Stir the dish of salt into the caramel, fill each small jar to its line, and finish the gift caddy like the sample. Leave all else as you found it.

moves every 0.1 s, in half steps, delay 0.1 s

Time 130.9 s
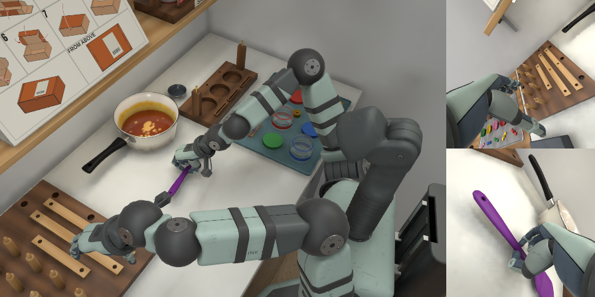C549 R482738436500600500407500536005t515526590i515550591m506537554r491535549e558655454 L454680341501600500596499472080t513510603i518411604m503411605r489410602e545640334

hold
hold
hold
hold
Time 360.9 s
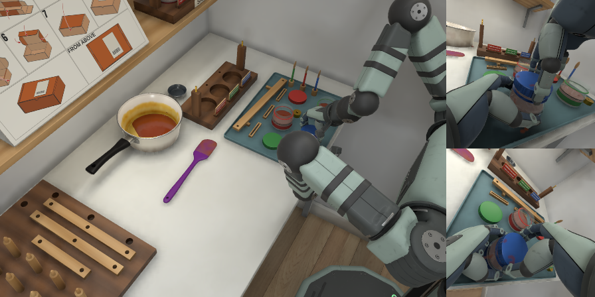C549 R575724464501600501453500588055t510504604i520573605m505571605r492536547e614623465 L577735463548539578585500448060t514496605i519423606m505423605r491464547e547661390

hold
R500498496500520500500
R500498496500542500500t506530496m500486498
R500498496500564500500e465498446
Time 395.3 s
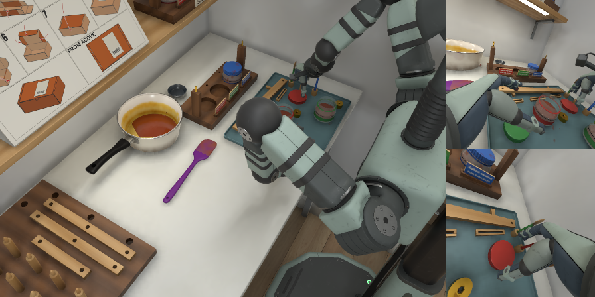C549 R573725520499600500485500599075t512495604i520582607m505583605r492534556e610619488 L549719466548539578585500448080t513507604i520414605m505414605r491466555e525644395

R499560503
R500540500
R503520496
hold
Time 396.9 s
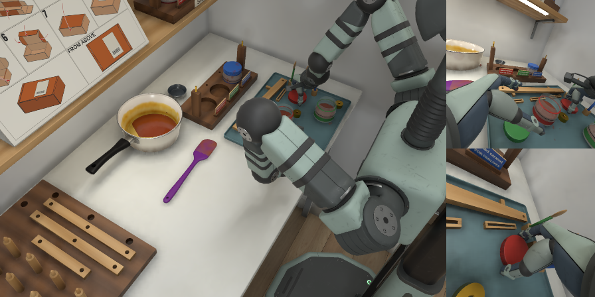C549 R573737521501600500485500599064t513502604i520580607m505578605r492534556e601627492 L549719466548539578585500448080t513508604i520414605m505413605r491466555e525644395

Rt500501500i500507498m500499500
Rt500511500i500499500m500494500r500500499
Rt501523498i499493502m500488499r500500497
Rt502530496i499487503m500484498
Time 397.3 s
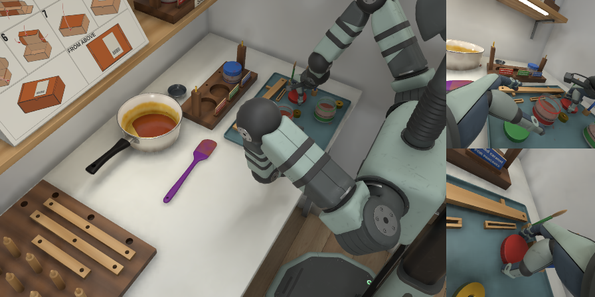C549 R573737521501600500485500599062t513506604i520583606m505578605r492534555e601627492 L549719466548539578585500448080t513508604i520414605m505413605r491466555e525644395

Rt501527496m500483498
Rt501527495i500490501m500480497r500500498
R501492497r500500498 L506502506500492500500
R501480497r500500498 L514508522500482500500e512500519
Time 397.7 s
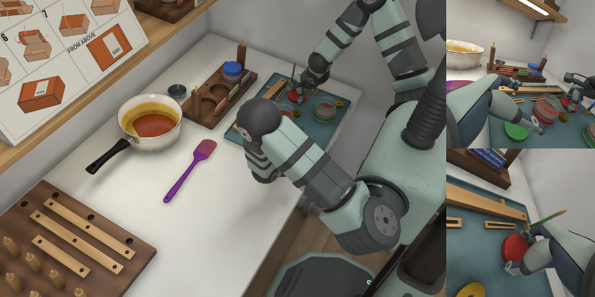C549 R573737521501600500485500599057t513508605i520578607m505578605r492534552e601627492 L549719466548540579586500448080t513508604i520414605m505413605r491466555e525644395

R501470497500498500500i499493501m500480497r500500498 L520510533500474500500e498516510
R496456488500492500500 L520536537502470499500e472570508
R490442476500484500500r500500498 L519564535502470499500e461630512
R481440465500474500500 L511554521500478500500e470612507
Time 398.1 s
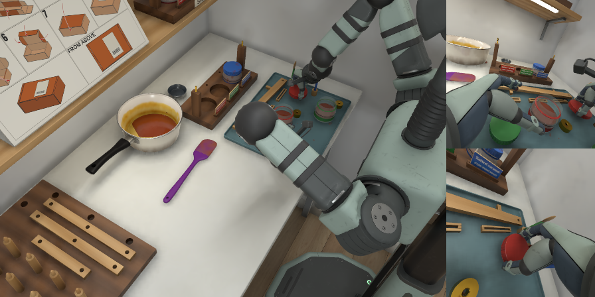C549 R572731520500600500483500599057t513509605i520578607m505578605r492534550e605623490 L552723473535539585593500462080t513508604i520414605m505413605r491466555e524650399

R478448455500468500500 L503520505e489546501
R478456450500464500500t500527495r500501499
R478460450500464500500 L503500496
R477466451500464500500
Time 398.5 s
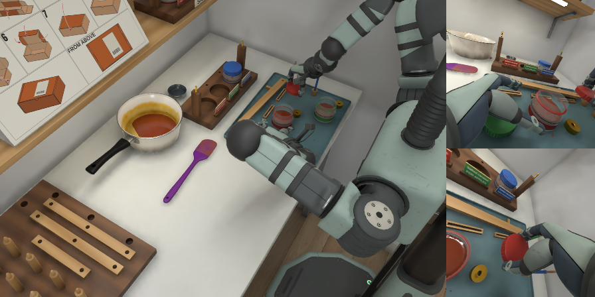C549 R567719510500600500458500591057t513509605i520578607m505578605r492534548e614615485 L553729476526539588596500472080t513508604i520414605m505413605r491466555e521664400

R476472450500464500500r500501499
R477480451500464500500
R477486451500464500500
R477492451500464500500
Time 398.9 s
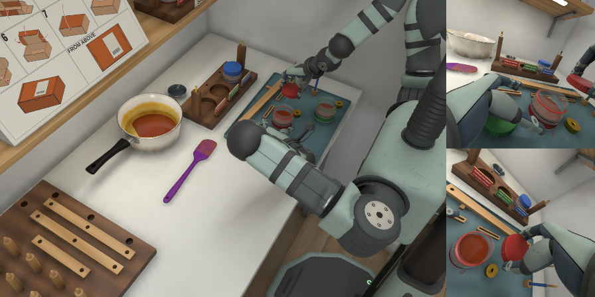C549 R562714500501600501436500577057t513509605i520578607m505578605r492535547e620611482 L553730476526539588596500472080t513508604i520414605m505413605r491466555e521664400

R477498451498464501500e507508514
R477506453498466501500e500514521
R479512457500468500500
R487520471500480500500
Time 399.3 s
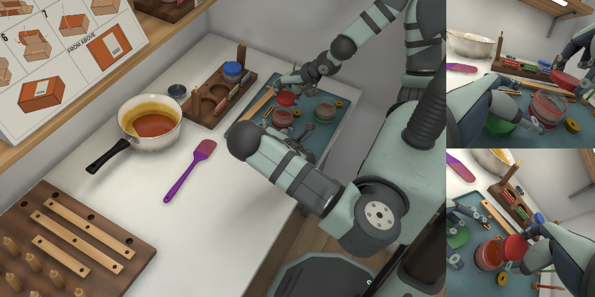C549 R557715491500600501418500557057t513509605i520578607m505578605r492536547e621612484 L553730476526539588596500471080t513508604i520414605m505413605r491466555e521664400

R495524487
R500518496t499527494r499501499
hold
hold
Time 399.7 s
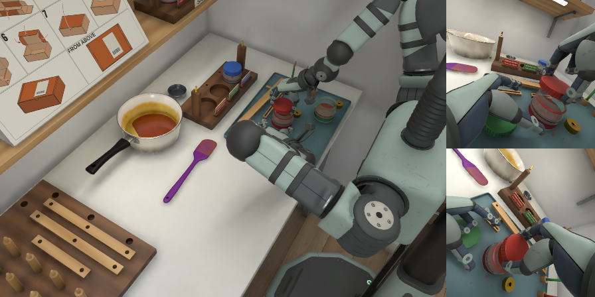C549 R556719488501600501415500553057t512509605i520578607m505578605r491536547e617615486 L553730476526539588596500472080t513508604i520414605m505413605r491466555e521664400

hold
hold
hold
hold
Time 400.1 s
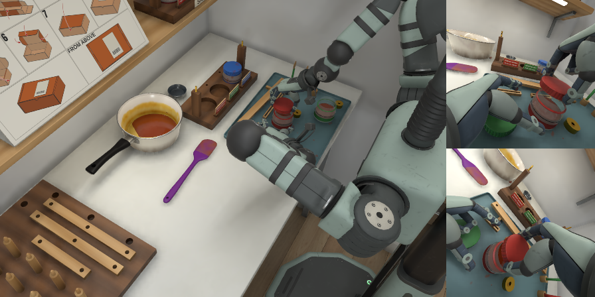C549 R556719488500600501415500553057t511509604i520578607m505578605r491537546e617615486 L553730476526539588596500471080t513508604i520414605m505413605r491466555e521664400

hold
Rt502527495i500493500m501479497
hold
hold
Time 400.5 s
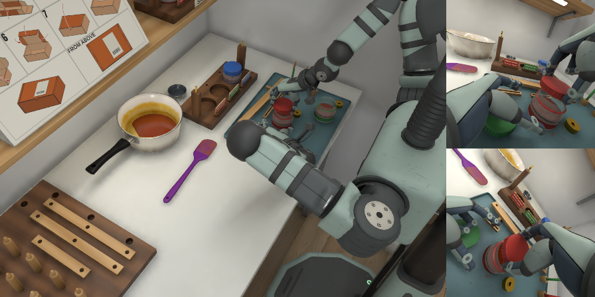C549 R556719488500600501415500553057t511508604i520577607m505578605r491537546e617615486 L553730476526539588596500471080t513508604i520414605m505413605r491466555e521664400

hold
hold
hold
hold
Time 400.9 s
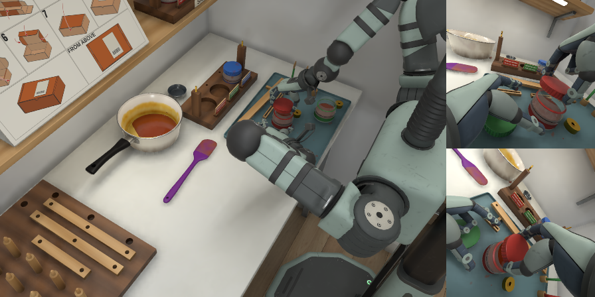C549 R556719488500600501415500553057t511508604i520577607m506578605r491537546e617615486 L553730476526539588596500471080t513508604i520414605m505413605r491466555e521664400

Rt503527495i498494501m499479497
hold
hold
hold
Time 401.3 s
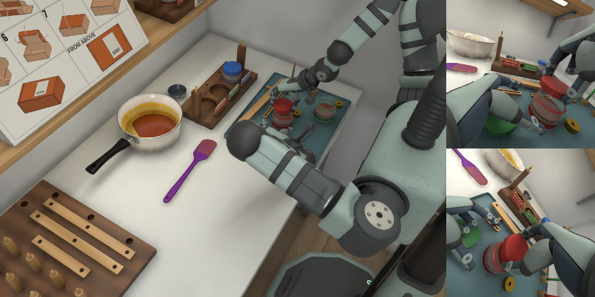C549 R556719488500600501415500553057t513508605i519578607m505578605r491537546e617615486 L553730476526539588596500471080t513508604i520414605m505413605r491466555e521664400

hold
hold
hold
L503500501
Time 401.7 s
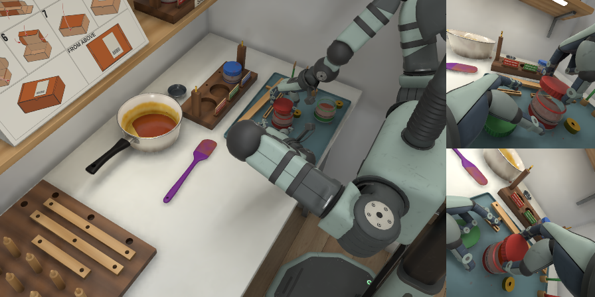C549 R556719488500600501415500553057t513508605i519578607m505578605r491537546e617615486 L553730476526539588596500471080t513508604i520414605m505413605r491466555e521664400

L512506519
L522512538498498501500
L522516545
L516516539
